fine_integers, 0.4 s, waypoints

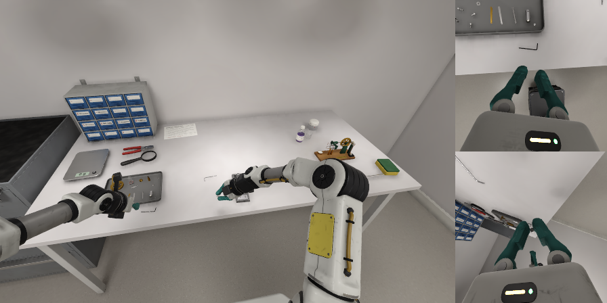R 541 -71 832, 27 62 -73, -84 -22 -50, 5. L 502 250 891, 48 -14 -86, -28 -96 0, 13. Camera 27 -14 1494, 76 -13 -64, -17 -99 0
54106,-7085,83236,-20110,13112,1529,547,50175,25049,89075,29356,-4192,7908,1300

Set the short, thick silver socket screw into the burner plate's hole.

54302,-9859,83088,-23389,10057,-2427,358,50171,25039,89083,29357,-4192,7909,1300
